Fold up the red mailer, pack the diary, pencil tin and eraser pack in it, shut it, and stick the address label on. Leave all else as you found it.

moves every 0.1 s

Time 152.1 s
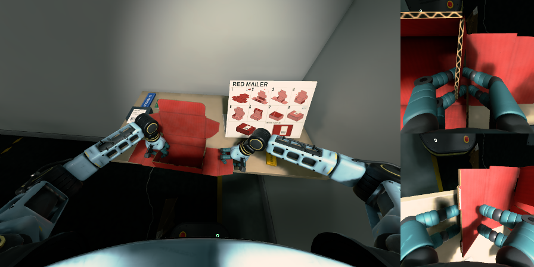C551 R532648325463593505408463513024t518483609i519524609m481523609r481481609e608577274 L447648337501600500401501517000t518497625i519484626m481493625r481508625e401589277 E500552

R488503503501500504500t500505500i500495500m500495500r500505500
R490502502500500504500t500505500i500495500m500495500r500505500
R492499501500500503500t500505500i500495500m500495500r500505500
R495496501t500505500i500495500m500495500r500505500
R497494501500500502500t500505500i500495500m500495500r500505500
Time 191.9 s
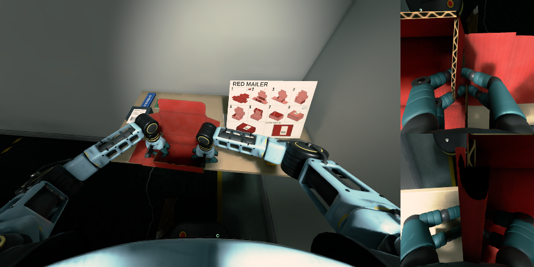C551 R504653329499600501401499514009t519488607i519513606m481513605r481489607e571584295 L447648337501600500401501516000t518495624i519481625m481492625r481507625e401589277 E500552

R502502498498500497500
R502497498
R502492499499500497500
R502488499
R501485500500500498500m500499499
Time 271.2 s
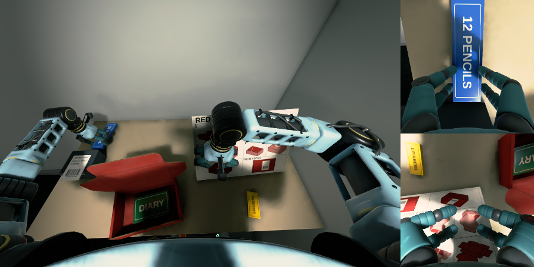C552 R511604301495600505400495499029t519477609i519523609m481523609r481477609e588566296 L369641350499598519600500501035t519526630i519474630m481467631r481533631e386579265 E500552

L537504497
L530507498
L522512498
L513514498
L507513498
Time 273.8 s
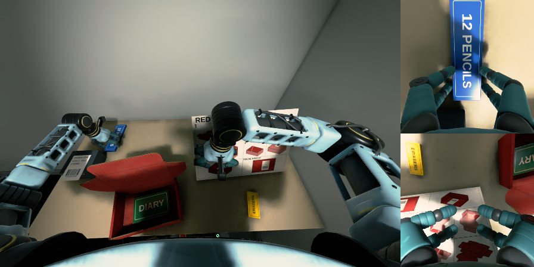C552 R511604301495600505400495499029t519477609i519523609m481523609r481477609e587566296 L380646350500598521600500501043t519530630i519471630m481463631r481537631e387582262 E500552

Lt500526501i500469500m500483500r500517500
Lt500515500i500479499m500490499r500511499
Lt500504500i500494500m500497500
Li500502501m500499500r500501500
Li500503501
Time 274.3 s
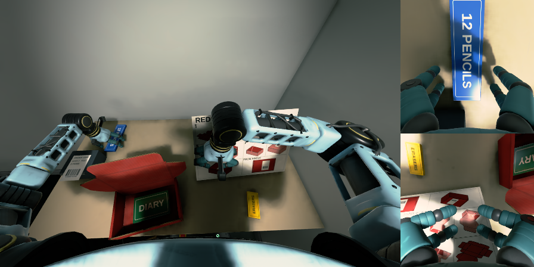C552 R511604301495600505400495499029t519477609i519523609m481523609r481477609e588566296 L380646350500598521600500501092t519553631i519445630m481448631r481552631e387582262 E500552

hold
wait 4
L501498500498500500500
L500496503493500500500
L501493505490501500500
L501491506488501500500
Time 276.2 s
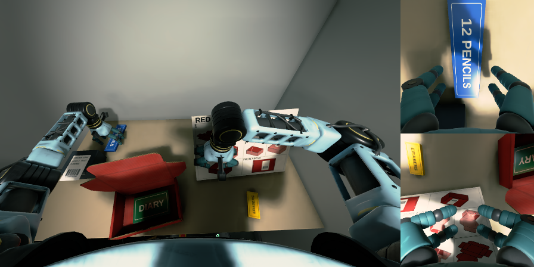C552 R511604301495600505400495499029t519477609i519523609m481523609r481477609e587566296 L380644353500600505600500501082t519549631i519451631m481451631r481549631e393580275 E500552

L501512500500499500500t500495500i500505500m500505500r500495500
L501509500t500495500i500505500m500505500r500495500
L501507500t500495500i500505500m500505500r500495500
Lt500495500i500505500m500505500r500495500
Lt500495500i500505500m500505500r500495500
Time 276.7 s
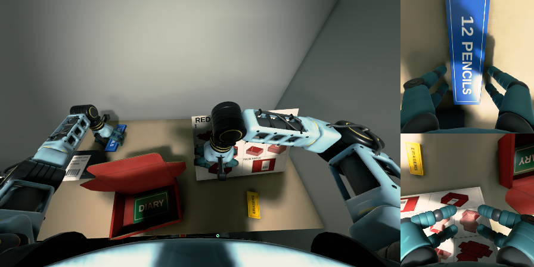C552 R511604301495600505400495499029t519477609i519523609m481523609r481477609e587566296 L380647353500600505600500502068t519541631i519457631m481456631r481543631e395581276 E500552

Lt500495500i500505500m500505500r500495500
Lt500495500i500505500m500505500r500495500
Lt500495500i500505500m500505500r500495500
Lt500495500i500505500m500505500r500495500
Lt500495500i500505500m500505500r500495500
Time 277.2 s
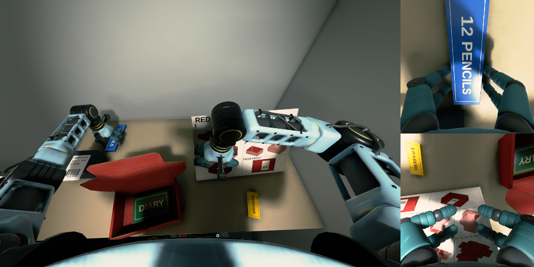C552 R510604301495600505400495499029t519477609i519523609m481523609r481477609e587566296 L380647353500600505600500502053t519533631i519464631m481461631r481538631e395581276 E500552

Lt500495500i500505500m500505500r500495500
Lt500498500
L501499498t500492499i500514498m500513499r500487499
L501493498t500486497i500523495m500521497r500479497
L501486498t500484496i500525494m500521496r500479496
L500479498t500484496r500482496
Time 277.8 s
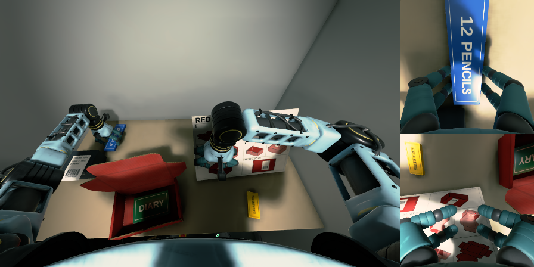C552 R511604301495600505400495499029t519477609i519523609m481523609r481477609e588566296 L380645353500600505600500502049t519531631i519466631m481466631r481532631e395581275 E500552

L501477498
L501482497
L501489498
hold
hold
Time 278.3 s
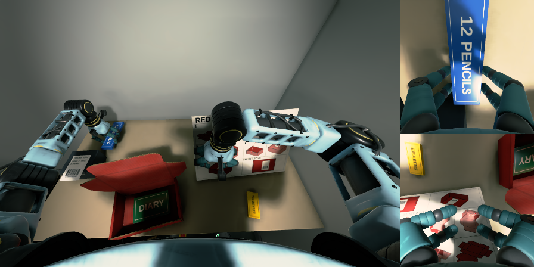C552 R511604301495600505400495499029t519477609i519523609m481523609r481477609e588566296 L380640353500600505600500502049t519531631i519466631m481466631r481532631e393580274 E500552

hold
L501483499
L502467499
L504450500500501500500
L510442501500504500500
L525447504500511500500
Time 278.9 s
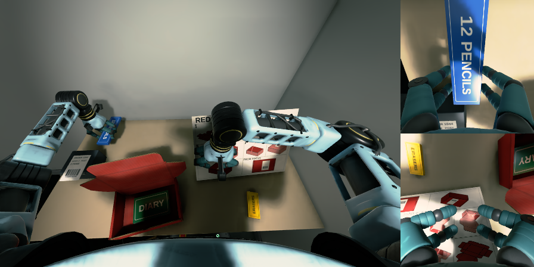C552 R511604301495600505400495499029t519477609i519523609m481523609r481477609e588566296 L380631353500600505600500501049t519531631i519466631m481466631r481532631e391577274 E500552

L541457506500517500500
L549471508500521500500
L549480508500521500500e510497514
L542487507500517500500
L532491505500513500500
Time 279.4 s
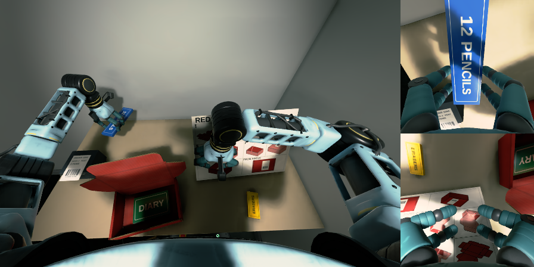C552 R511604301495600505400495499029t519477609i519523609m481523609r481477609e587566296 L397616356501600505597501476049t519531631i519466631m481466631r481532631e393575278 E500552

L521495502500508499500
L511496501500505499500
hold
hold
hold
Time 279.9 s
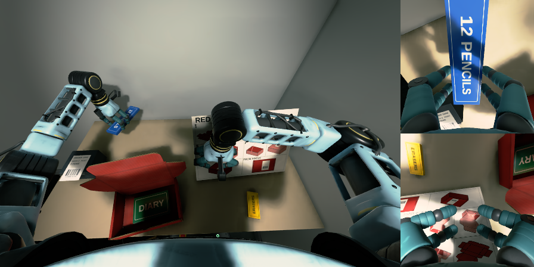C552 R511604301495600505400495499029t519477609i519523609m481523609r481477609e587566296 L402615357502600505595500469049t519531631i519466631m481466631r481532631e394574280 E500552

B499500500
B492501503
L501499498 B480502508
B465504513
B453505517
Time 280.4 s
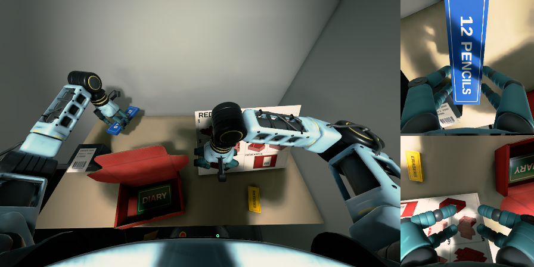C552 R510604300495600505400495499029t519477609i519523609m481523609r481477609e588566295 L402615356502600504595500469049t519531631i519466631m481466631r481532631e394574280 E500552

B443505521
B439505523
B438506523
B442506522
B449505519
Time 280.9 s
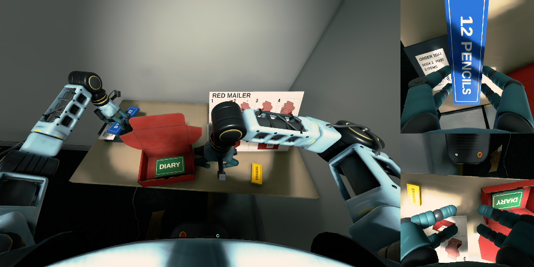C552 R511604302495600506400495499029t519477609i519523609m481523609r481477609e588566296 L402615358502600505595500469049t519531631i519466631m481466631r481532631e394574280 E500552

B460504515
B474503510
B488502505
B492507504
B485517509
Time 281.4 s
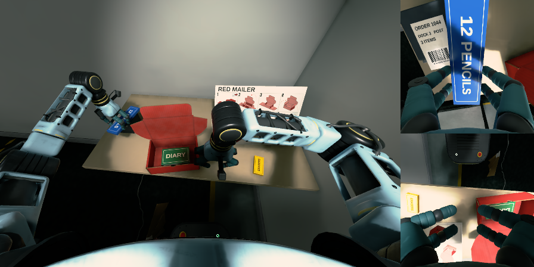C552 R510605301495600505400495499029t519477609i519523609m481523609r481477609e587566295 L401615357502600504595500469049t519531631i519466631m481466631r481532631e394574280 E500552

B474529516
B466537521
B463539522
B466535520
B474527515
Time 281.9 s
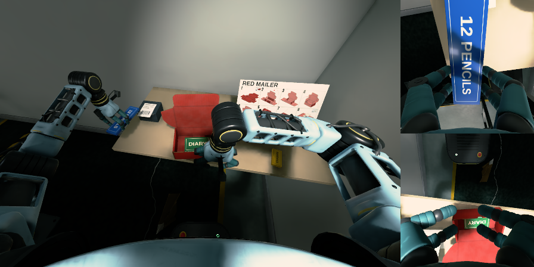C551 R511604302496600506400496499029t519477609i519523609m481523609r481477609e591566298 L402615358503600505595499469049t519531631i519466631m481466631r481532631e398575283 E500552

B486515508
hold
hold
hold
hold
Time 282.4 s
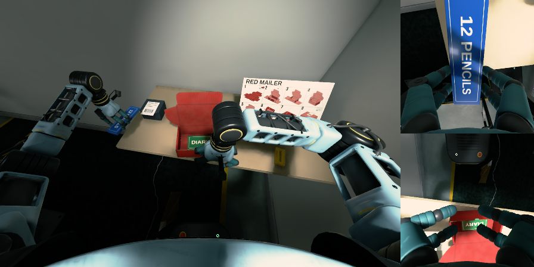C552 R510604301495600505400495499029t519477609i519523609m481523609r481477609e587566295 L402615357502600504595500469049t519531631i519466631m481466631r481532631e394574279 E500552

hold
hold
hold
hold
hold
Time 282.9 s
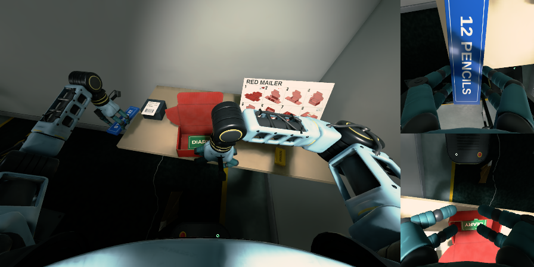C552 R511604301495600505400495499029t519477609i519523609m481523609r481477609e587566296 L402615357502600505595500469049t519531631i519466631m481466631r481532631e394574279 E500552

hold
hold
R516503504500502500500 L512503487500506500500
R533507511499504500500 L524507476500512500500
R553511518499506499500 L538512462500518500500
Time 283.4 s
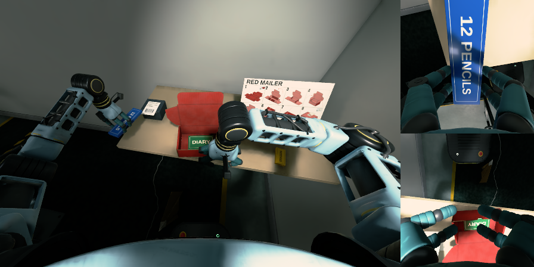C552 R516605303495600505400495502029t519477609i519523609m481523609r481477609e591566294 L406617353502600505593500462049t519531631i519466631m481466631r481532631e393576277 E500552

R565513521499507499500 L546515454500522500500
R571514523499508499500 L553516452500525500500
R573515524499508498500 L558516456500527500500
R573516524499509498500 L565512469499528499500
R574515525499509498500 L570508484499528499500
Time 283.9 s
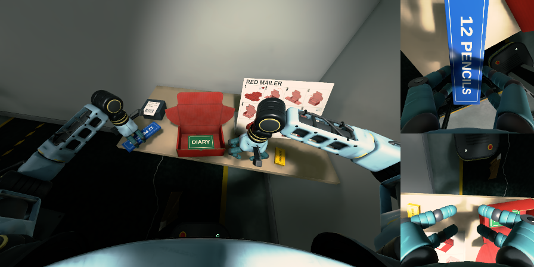C552 R543611313497600503401496513029t519477609i519523609m481523609r481477609e610564278 L427623338503600505574501433049t519531631i519466631m481466631r481532631e390581269 E500552

R574515525499509498500 L574504497499528499500
R574515525499509498500 L576501505500528499500
R574515525499509498500 L576499509500528500500
R573515524499509498500 L576498511500527500500
R573515524499509499500 L575498512500527500500
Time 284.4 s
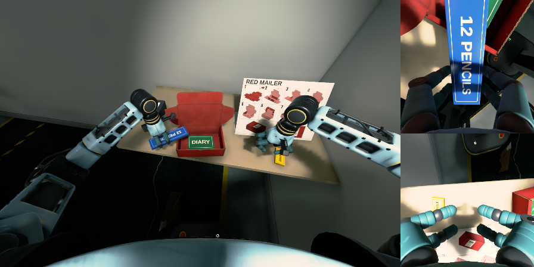C552 R572618324498600501403498525029t519477609i519523609m481523609r481477609e619560264 L457623341504600502544500410049t519531631i519466631m481466631r481532631e404586281 E500552

R571515524499508499500 L574499513500527499500e552494534
R565513521499508499500 L574499514501527499500e554490531
R556511519500507498500 L572502515501526499500e556488528
R544508515500505498500 L562515516501523499500e554491520
R532506511500504499500 L549529516501518499500e548495512
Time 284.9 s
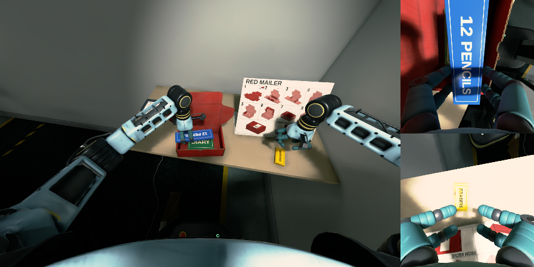C552 R595623332499600500406499534029t519477609i519523609m481523609r481477609e621559260 L484626347504600499511499401049t519531631i519466631m481466631r481532631e426583294 E500552

R519504506 L530541513501511499500e534502503
L514545508
R502500500 L503541504502502499500
L499534501
L498522499
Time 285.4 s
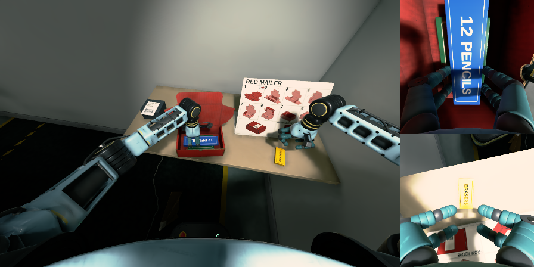C552 R599623333499600500406499535029t519477609i519523609m481523609r481477609e621559260 L490641350505600500503500400049t519531631i519466631m481466631r481532631e436584294 E500552

hold
hold
hold
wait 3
R497499500
hold
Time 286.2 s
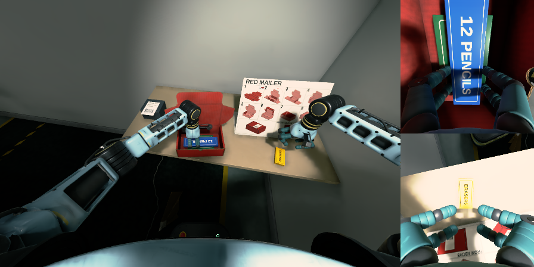C552 R598623334499600500406499535029t519477609i519523609m481523609r481477609e621559261 L490643351505600500503500400049t519531631i519466631m481466631r481532631e436585293 E500552

hold
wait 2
Rt500498503i500502503m500502503r500499503
Rt500489513i500511513m500511513r500490513
Rt500475520i500526521m500526521r500474521
Rt500464517i500534518m500534518r500466519
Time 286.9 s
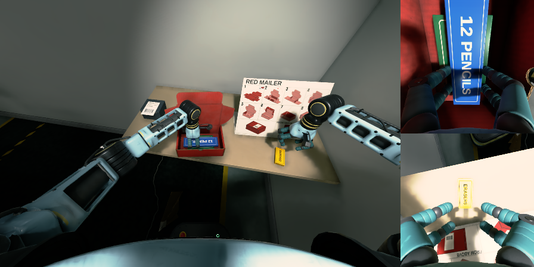C552 R598623334499600500406499535053t519465623i519534622m481534622r481466621e620559261 L490643351505600500503500400049t519531631i519466631m481466631r481532631e436585293 E500552

Rt500470508i500531510m500530510r500469510
Ri500517503m500517503r500483503
Rt500494500i500510500m500510500r500490500
Rt500498500
hold
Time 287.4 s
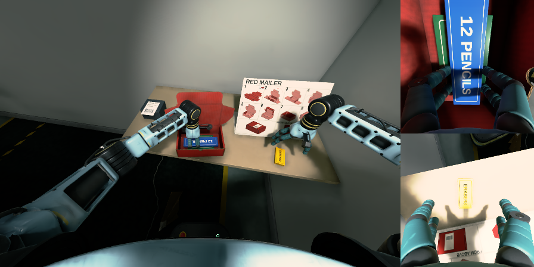C552 R598623334499600500406499535112t519434631i519565631m481565631r481435631e621559261 L490643351505600500503500400049t519531631i519466631m481466631r481532631e436585293 E500552

R499508498t500512500i500488500m500489500r500511500
R500525498500500499500i500488500
R501539498500501499500t500511499i500489499m500490499r500511499e496509506
R501543498t500503499i500491499m500491499r500509499e496509505
R500538498t500505500i500496500m500497500r500504500 L499489498
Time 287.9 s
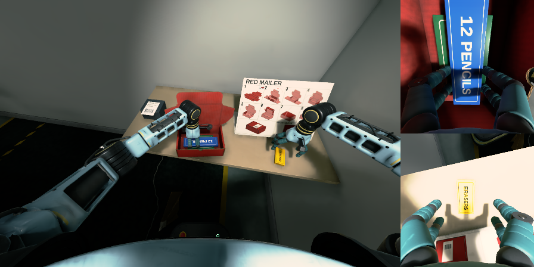C552 R598631333500600500407500536090t519447631i519554631m481554631r481446631e620561262 L490643351505600500503500400049t519531631i519466631m481466631r481532631e436585294 E500552

R500530498i500496500m500496500r500504500 L499466495t500486497i500525493
R500521498t500508501i500490501m500490501r500510501 L493447492500506499500
Rt500501500i500498500m500497500r500502500 L483439488500515500500
R499504498i500501500 L470448485500527501500
L459466484500538502500
